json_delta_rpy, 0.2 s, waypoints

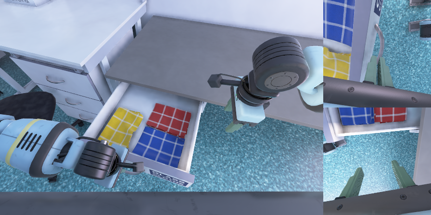R 420 -203 901, 9 -2 -100, 98 -17 9, 60. L 320 138 726, 14 -5 -99, -93 33 -15, 5. Base. Head 0 54. Camera 198 0 1267, 58 0 -81, 0 -100 0

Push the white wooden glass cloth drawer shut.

{"right": {"position": {"x": -0.1, "y": 0.1, "z": 0.2}}, "left": {"position": {"x": 5.9, "y": -2.0, "z": -15.0}, "rotation": {"roll": -0.1, "pitch": -0.5, "yaw": -0.5}, "grip": 0.07}, "base": {"forward": 0.0, "left": -0.2, "turn_left": 0.0}}
